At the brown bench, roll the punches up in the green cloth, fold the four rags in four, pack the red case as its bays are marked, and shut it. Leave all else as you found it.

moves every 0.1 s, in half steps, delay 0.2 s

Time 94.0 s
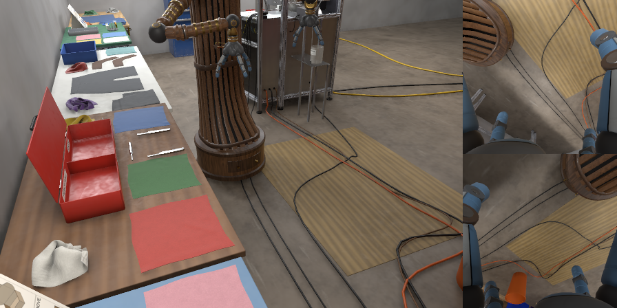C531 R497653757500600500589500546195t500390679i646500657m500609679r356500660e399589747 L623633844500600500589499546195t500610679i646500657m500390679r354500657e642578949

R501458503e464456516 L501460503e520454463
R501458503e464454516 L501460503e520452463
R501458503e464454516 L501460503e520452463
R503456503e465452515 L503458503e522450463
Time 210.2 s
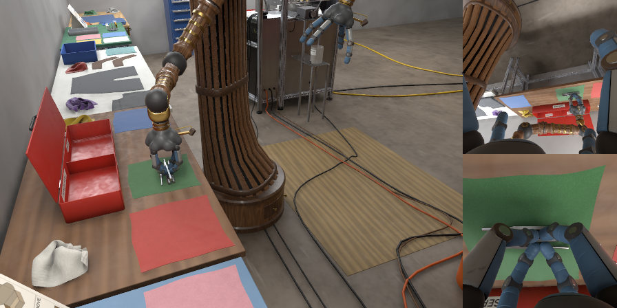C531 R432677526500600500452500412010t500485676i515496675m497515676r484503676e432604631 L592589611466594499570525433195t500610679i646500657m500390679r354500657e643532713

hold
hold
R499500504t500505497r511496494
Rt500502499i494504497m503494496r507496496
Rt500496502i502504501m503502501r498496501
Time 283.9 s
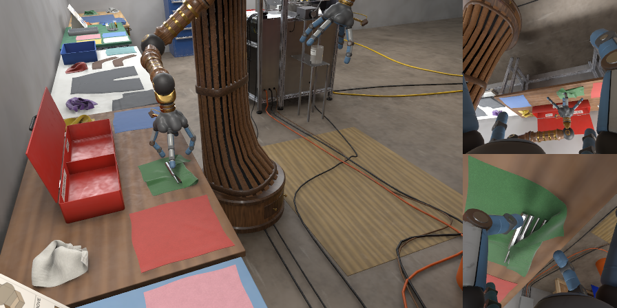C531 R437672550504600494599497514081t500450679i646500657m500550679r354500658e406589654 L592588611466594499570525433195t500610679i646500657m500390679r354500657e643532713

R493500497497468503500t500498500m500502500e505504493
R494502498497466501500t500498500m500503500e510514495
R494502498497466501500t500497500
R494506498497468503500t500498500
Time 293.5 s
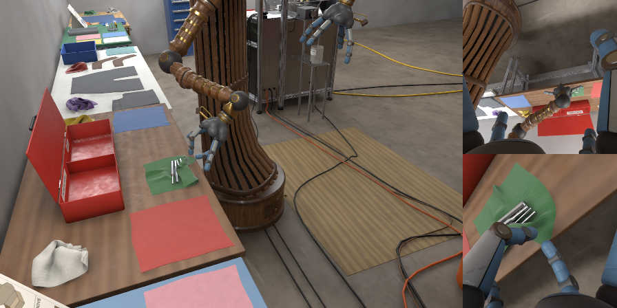C531 R456679558434571476566571525017t500481678i645500658m500517678r357500661e426604642 L592588611466594499570525433195t500610679i646500657m500390679r354500657e643532713

R516498508t500494501m500508501r497500497
R514498509t500498500m500503500r497500497
R508502507t500495500m500506500
R500508504t500498500m500502500
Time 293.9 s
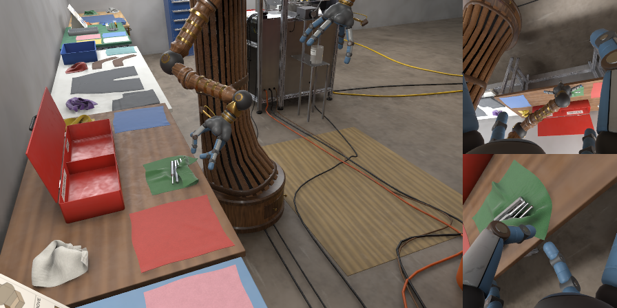C531 R460678559434571475566571525028t500476679i646500657m500523679r358500661e427605641 L593589611466594499570525433195t500610679i646500657m500390679r354500657e643532713

R494512504t500495500m500506500r497500497
R492514504t500497500m500503500
R493514502t500495500m500506500r497500497
R493514502t500494500m500506500r497500497
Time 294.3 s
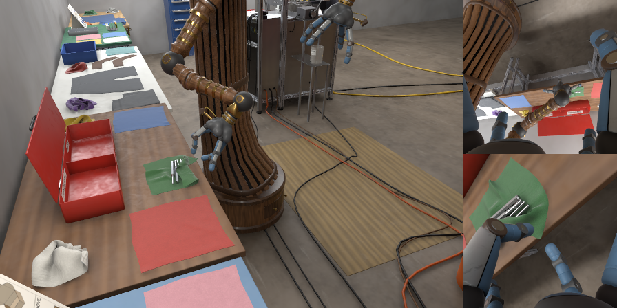C531 R460681560434571476566571525037t500472679i646500657m500528679r359500662e428606641 L592588611466594499570525433195t500610679i646500657m500390679r354500657e643532713

R492512504r497500497
R497512503r494500495
R499512502
R499512502r495500496
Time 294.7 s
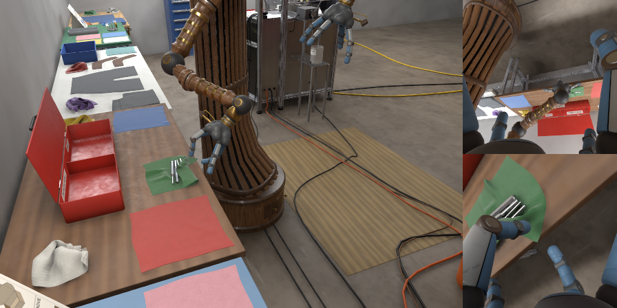C531 R459684560434571476566571525049t500465679i646500657m500534679r361500663e428606642 L592588611466594499570525433195t500610679i646500657m500390679r354500657e643532713

R499512504r497500497
R499514504
R501510503
R507502505
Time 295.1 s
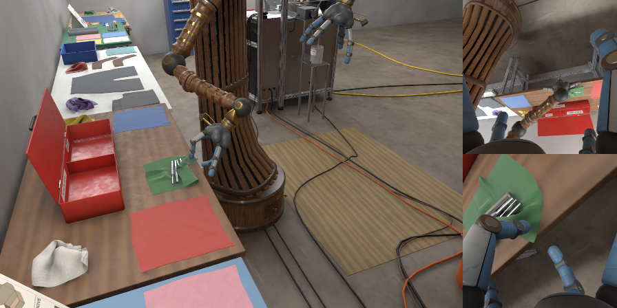C531 R459687560434571476566571525050t500465679i646500657m500535679r355500659e429607642 L592589611466594499570525433195t500610679i646500657m500390679r354500657e643532713

R511498506
R511498504
R509498504
R509498505
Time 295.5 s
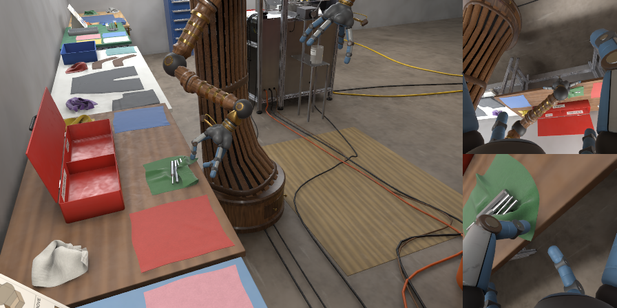C531 R460688560434571476566571525050t500465679i646500657m500535679r354500657e430608642 L592588611466594499570525433195t500610679i646500657m500390679r354500657e643532713

R509498505
R511498506t500501500
R509492505t500502499i500500501m500497499r501500501
R503486503t500505498i497500503m500493497r505500504
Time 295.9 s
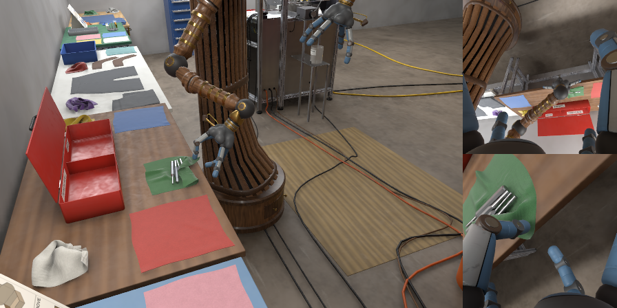C531 R462688561434571476566571525050t500465679i646500657m500535679r354500657e431609642 L592589611466594499570525433195t500610679i646500657m500390679r354500657e643532713

R502482501t500501500i500500501m500499500r500501500
R502480501t500504499i498500502m500496499r502500501
R501486503t500507497i494500505m500491496r507500505
Rt500501500i500500499m500499500r498500499
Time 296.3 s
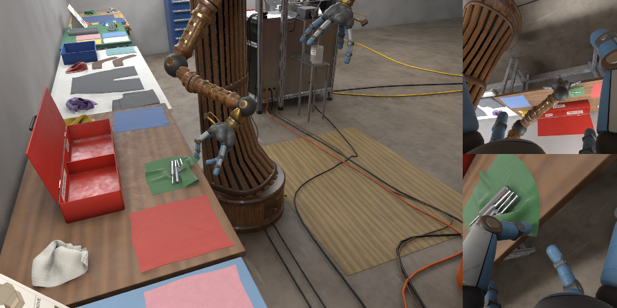C531 R464686561434571475566571525044t500468678i645500658m500531677r356500659e431609641 L592588611466594499570525433195t500610679i646500657m500390679r354500657e643532713

Rt500496502i504500496m500505503r496500497
Ri507500494r495500496
hold
R495498502t500497500m500503500r497500497
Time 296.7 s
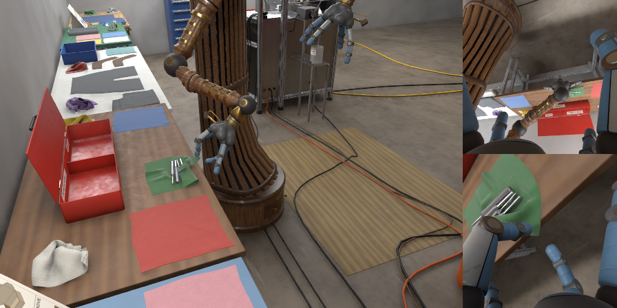C531 R464685561434571476566571525042t500469678i640500662m500530678r356500659e431608641 L592588611466594499570525433195t500610679i646500657m500390679r354500657e643532713

R487498500t500499500m500501500
R482498497t500497500m500504500
R481498499t500499500m500501500
R485498499m500501500
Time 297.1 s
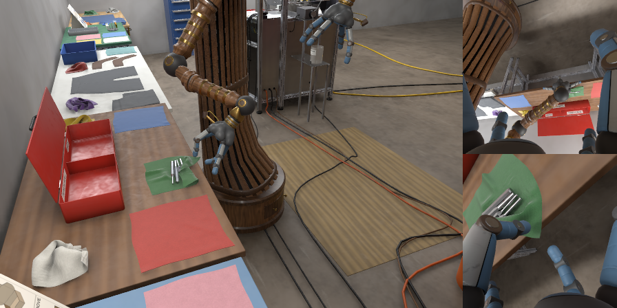C531 R462685560434571476566571525048t500466679i646500658m500533679r357500660e431608641 L593589611466594499570525433195t500610679i646500657m500390679r354500657e643532713

R488498498r497500497
R486498497t500501500m500497499r498500498
R485498499t500505498i498500502m500492497r499500499
R485498499t500501500i500500499m500499500r497500497
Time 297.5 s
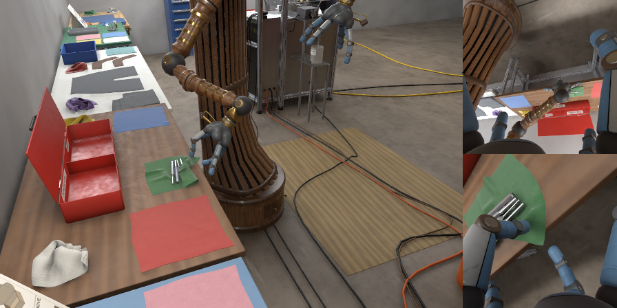C531 R459685559434571476566571525051t500465679i646500658m500535679r357500660e429607642 L592588611466594499570525433195t500610679i646500657m500390679r354500657e643532713

R485498499t500504499i499500501m500495498r498500498
R492496499t500500501i501500498m500501501r496500496
R497494501m500502501
R501494503t500502499i502500498m500497499r496500497
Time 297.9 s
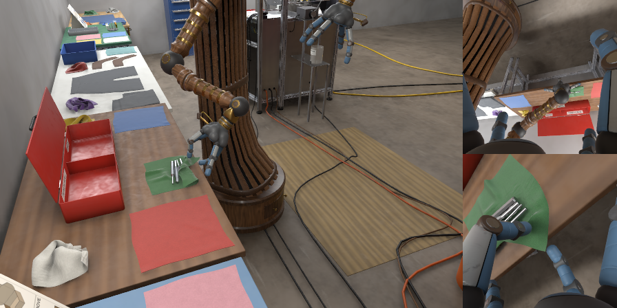C531 R456685559434571476566571525042t500468678i643500660m500530677r359500662e427606642 L592588611466594499570525433195t500610679i646500657m500390679r354500657e643532713

R503494503t500502500i504500496m500500501r495500496
Rt500503501m500497501
R503496503t500503501
R502494505t500504500m500496500
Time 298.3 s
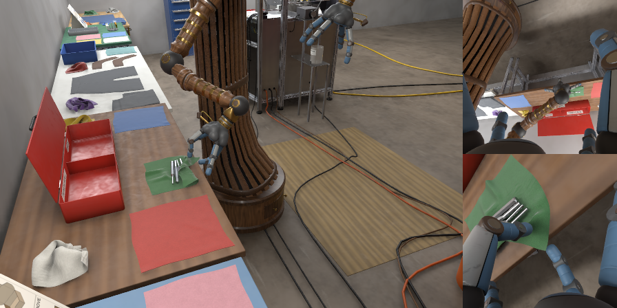C531 R456684559434571476566571525040t500470678i641500662m500530678r355500659e427606642 L592589611466594499570525433195t500610679i646500657m500390679r354500657e643532713

R502494505t500505500m500495500
R501494503t500505500m500495500
R503496503t500504500m500495500
R503496503t500505500m500495500
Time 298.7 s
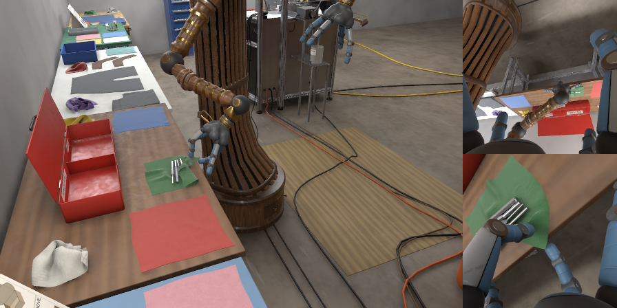C531 R457684559434571476566571525031t500475679i641500662m500526679r355500659e427606642 L592588611466594499570525433195t500610679i646500657m500390679r354500657e643532713

R503496503t500505500m500495500
R503496503t500505500m500495500
R502496505t500505500m500495500
Rt500502499i505500496m500496498r499500499
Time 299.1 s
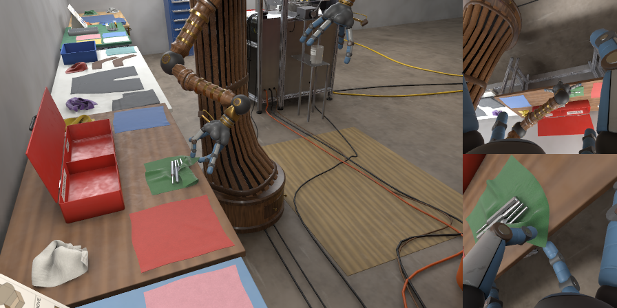C531 R458683559434571476566571525019t500481679i641500662m500520679r355500659e428606642 L592589611466594499570525433195t500610679i646500657m500390679r354500657e643532713

Rt500507496i502500498m500489494r502500501
R499498502t500501500i505500496m500499500r498500498
R501498503t500503499i503500497m500496498r498500498
Rt500498502i505500496m500503503r495500495
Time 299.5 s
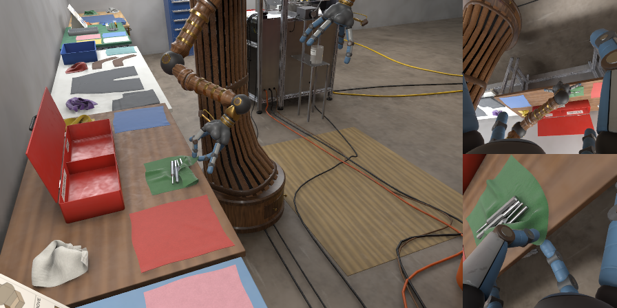C531 R458683559434571476566571525005t500487677i641500662m500512676r359500662e428606642 L592588611466594499570525433195t500610679i646500657m500390679r354500657e643532713

Rt500501500m500499500r496500496
Rt500505497i500500499m500492496r499500499
Rt500500501i502500498m499500500r495500496
Rt500503498i498500502m500495497r497500498
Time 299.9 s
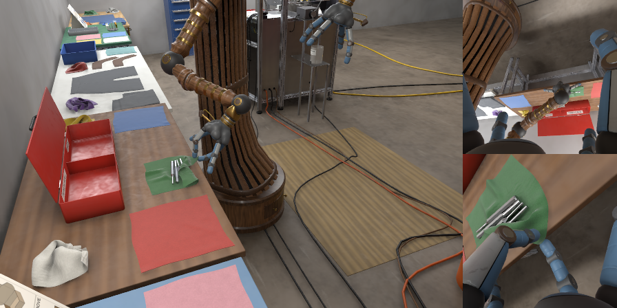C531 R458683559434571476566571525006t500487678i645500659m500513677r359500662e428606642 L592589611466594499570525433195t500610679i646500657m500390679r354500657e643532713

Rt500498502i502500498m500504503r495500495
Rt500501499i499500501m500499499r498500498
Rt500505497i496500503m500493496r504500503
Rt500510494i494500505m500485491r508500506
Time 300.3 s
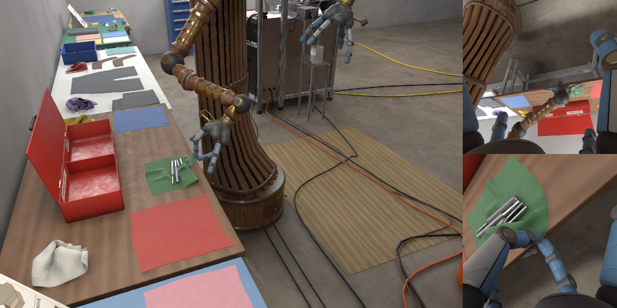C531 R458683559434571476566571525002t500489677i644500660m500510677r356500659e428606642 L592588611466594499570525433195t500610679i646500657m500390679r354500657e643532713

R501498503t500510494i493500506m500486491r508500506
Ri494500504r508500506
R503496503i495500503m500487492r508500505
Ri495500503r508500505
